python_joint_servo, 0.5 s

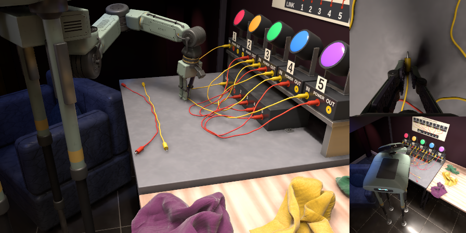R joints -41 104 90 121 -99 -92 -163, 617 -97 22, 2 18 -98, 99 -11 0, 12. Torso joints 619. Base. Camera -224 -979 516, 60 67 -44, 75 -66 0
arm.servo_j([-0.721, 1.819, 1.579, 2.116, -1.731, -1.610, -2.846])
arm.gripper.move(0.012)
torso.move(0.619)
base.move(0.000, 0.000, 0.000)

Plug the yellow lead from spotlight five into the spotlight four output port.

arm.servo_j([-0.721, 1.848, 1.523, 2.103, -1.780, -1.642, -2.819])
arm.gripper.move(0.000)
